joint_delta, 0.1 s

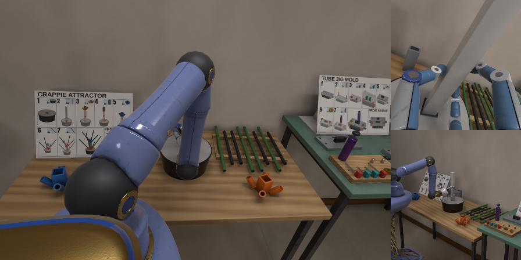R joints 38 62 1 123 154 95 -93, 563 -245 209, 98 -19 1, -19 -98 1, 45, tips 0 -28 147, 27 15 146, -28 15 146. Torso joints 568. Base. Camera -218 -76 704, 82 -21 -53, -19 -98 8

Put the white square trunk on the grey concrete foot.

R500501499499499498501500t500500500i500501500m500501500 B500500500
